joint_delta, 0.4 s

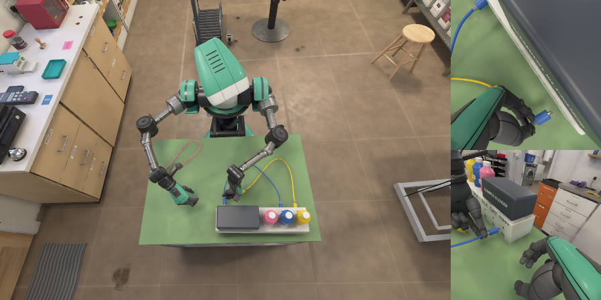R joints 114 49 -82 76 112 -60 4, 678 -160 77, -15 38 -91, 88 47 5, 28, tips 15 25 124, 23 68 125, 7 69 125, -10 40 66, -21 39 60. L joints 108 15 -68 65 77 -100 140, 673 2 50, 12 -67 -73, -4 -74 67, 2, tips 15 -35 125, 24 -53 126, 7 -52 126, -10 -43 56, -22 -42 50. Torso joints 90. Base. Camera 944 59 1120, -45 -5 -89, 0 100 -6

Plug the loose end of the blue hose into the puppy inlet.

Rt500500500i500500500m500500500r500500500l500500500 L510467500423508487464498t502483494i498508497m499507497r500501500l501500500 B500500500
